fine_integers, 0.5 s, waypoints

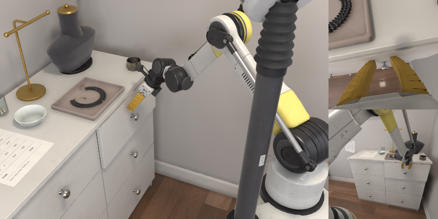R 749 260 749, 39 39 -83, 71 -71 0, 46. Camera -542 606 1680, 76 -29 -58, -36 -93 -1
74858,25984,74879,-25973,-10770,-7883,4595

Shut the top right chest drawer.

75312,26430,74887,-25964,-10780,-7931,4557
